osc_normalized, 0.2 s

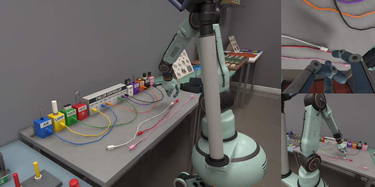R 291 -209 882, 3 -42 -91, 5 -90 42, 29, tips 0 29 102, 16 9 146, -17 10 146. Base. Camera -253 933 1354, 53 -77 -34, -82 -57 1

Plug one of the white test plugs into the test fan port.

[-0.011, 0.014, -0.051, 0.001, -0.001, -0.016, 0.60, 0.000, 0.000, 0.000, 0.000, 0.000, 0.000, 0.000, 0.000, 0.000, 0.000, 0.000, 0.000]
